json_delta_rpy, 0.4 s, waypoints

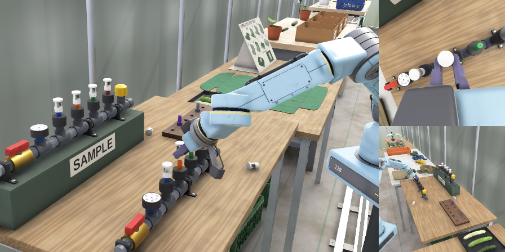R 753 34 135, 34 -59 -73, -86 -50 0, 17. Base. Camera 1078 882 571, -35 -86 -37, -93 36 5

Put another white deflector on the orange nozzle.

{"arm": {"position": {"x": -0.1, "y": 0.2, "z": -2.7}, "grip": 0.00}, "base": {"forward": -0.3, "left": -0.3, "turn_left": 0.0}}
